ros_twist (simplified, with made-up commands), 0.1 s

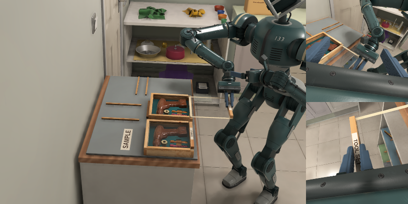R 404 29 66, 53 60 -60, 74 -67 -1, 13. L 433 97 283, -14 -96 -25, -98 17 -10, 110. Base. Camera 1752 1008 1032, -56 -65 -51, -77 64 3

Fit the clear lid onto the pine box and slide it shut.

right_twist: {linear: {x: 0.026, y: -0.025, z: 0.003}, angular: {x: 0.00, y: 0.00, z: 0.00}}
right_gripper: {position: 0.006}
left_twist: {linear: {x: 0.000, y: 0.000, z: 0.000}, angular: {x: 0.00, y: 0.00, z: 0.00}}
left_gripper: {position: 0.110}
cmd_vel: {linear: {x: 0.000, y: 0.000}, angular: {z: 0.00}}
